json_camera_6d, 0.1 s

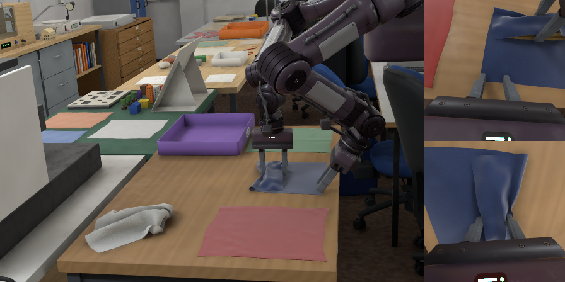R 176 85 1756, 7 95 29, -99 2 16, 47. L 290 114 1636, -50 79 36, 20 -30 93, 36. Base. Camera 618, -7 -95 -29
{"right": {"position": [0.176, 0.085, 1.756], "rotation": [-0.145, 0.296, -0.944, -0.987, 0.024, 0.159], "gripper": 0.047}, "left": {"position": [0.290, 0.114, 1.636], "rotation": [-0.839, -0.544, 0.010, 0.203, -0.296, 0.933], "gripper": 0.036}, "base": [0.000, 0.000, 0.000]}

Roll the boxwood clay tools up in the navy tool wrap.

{"right": {"position": [0.176, 0.086, 1.756], "rotation": [-0.146, 0.296, -0.944, -0.987, 0.025, 0.160], "gripper": 0.045}, "left": {"position": [0.290, 0.114, 1.635], "rotation": [-0.839, -0.544, 0.010, 0.203, -0.296, 0.933], "gripper": 0.036}, "base": [0.000, 0.000, 0.000]}
